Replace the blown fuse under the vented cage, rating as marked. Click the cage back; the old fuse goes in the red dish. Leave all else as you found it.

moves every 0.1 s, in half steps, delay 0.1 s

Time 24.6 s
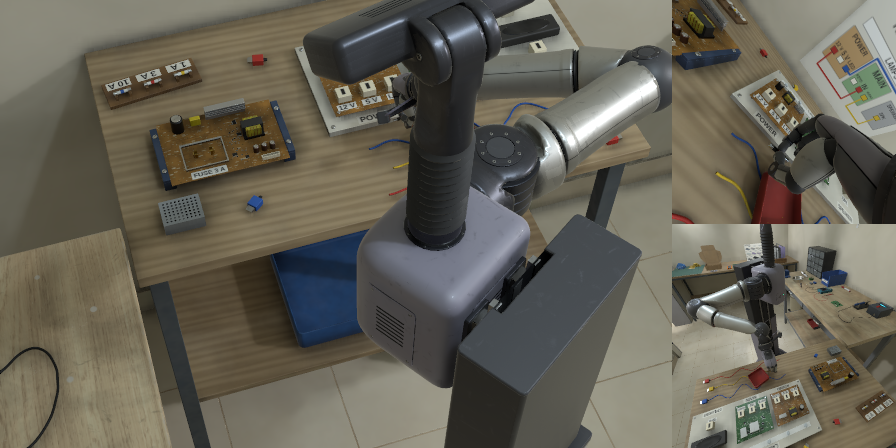C552 R523823551499600500471500596000t515531590i516544592m505538553r491536547e600759501

R582548505499500498500
R561548504
R536534503
R516518500
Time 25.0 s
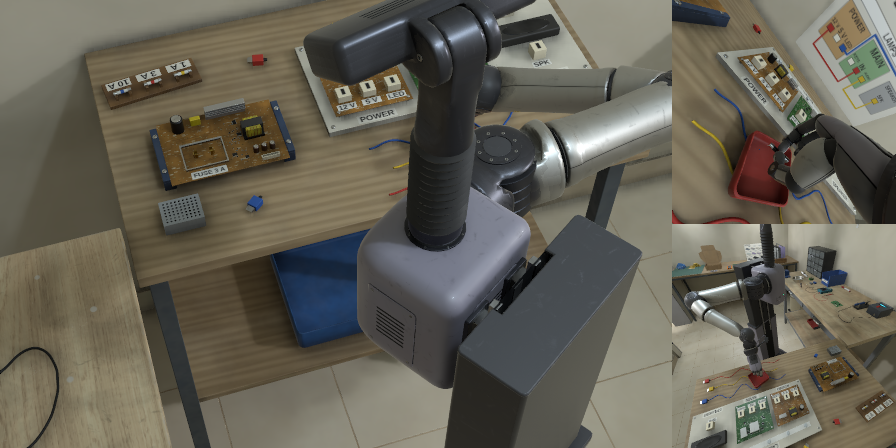C552 R537830552500600500471500596000t515531590i516544592m505538553r491536547e604757494

hold
hold
hold
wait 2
R496500501
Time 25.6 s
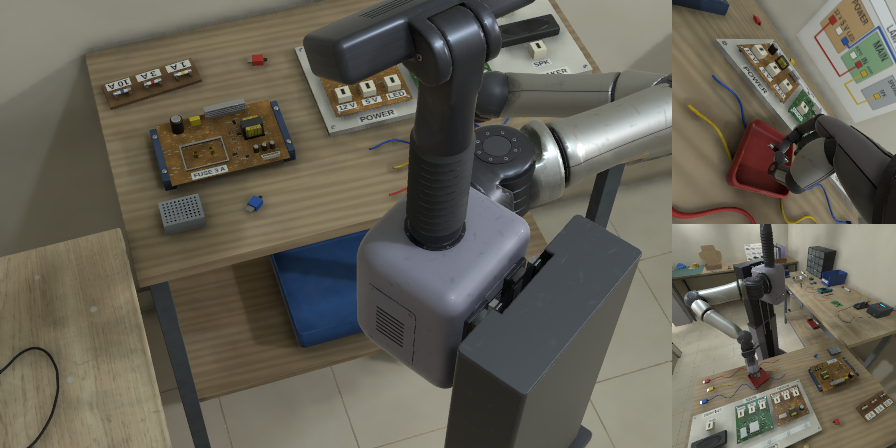C552 R538831552500600500471500596000t515531590i516544592m505538553r491536547e604757494

R495500503
hold
hold
hold
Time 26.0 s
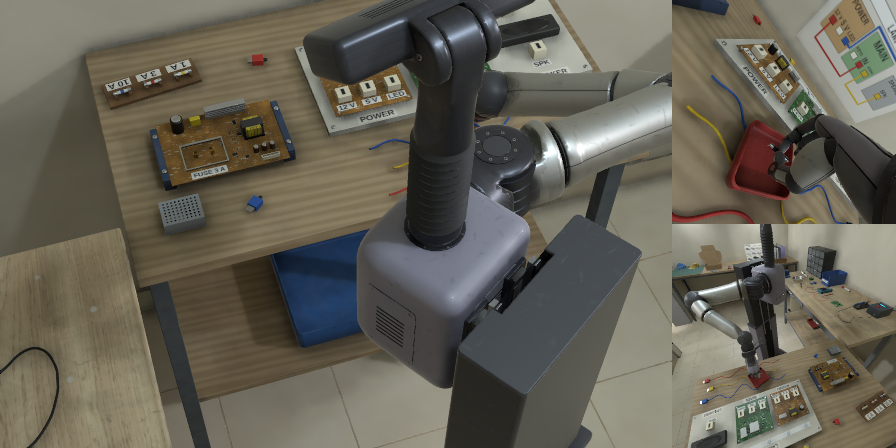C552 R538832553500600500471500596000t515531590i516544592m505538553r491536547e604757494

hold
R498520499
R498540499
R498548499500498500500
R498542499
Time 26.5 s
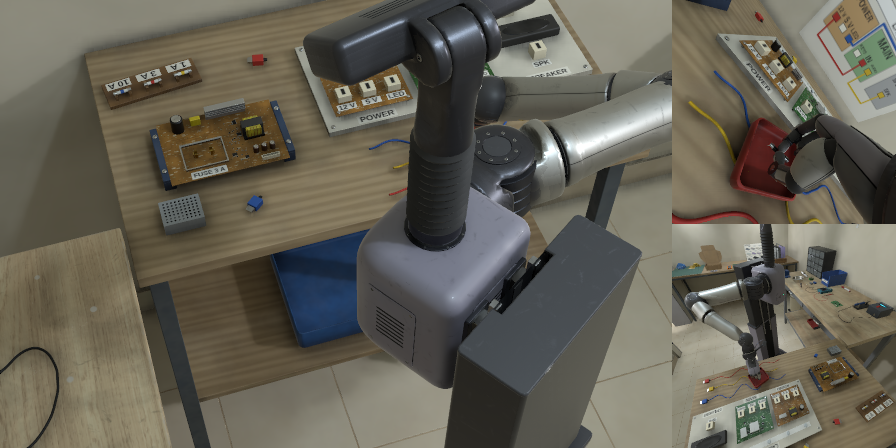C552 R538837552500600500471500596000t515531590i516544592m505538553r491536547e603758496

R498526499
hold
hold
hold
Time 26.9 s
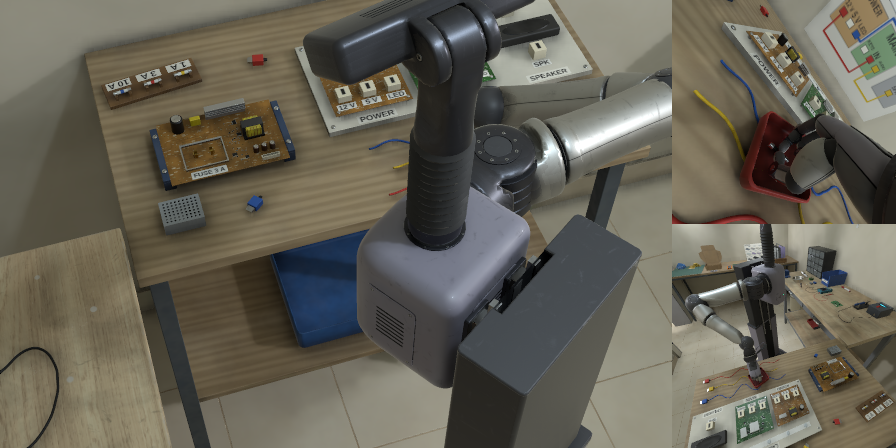C552 R538840552500600500470500595000t515531590i516544592m505538553r491536547e602759498

Rt500503499i501496498
Rt500501499i500499499
Rt500499500i500501500
Rt500498500i499502500
Rt500496500i499504500
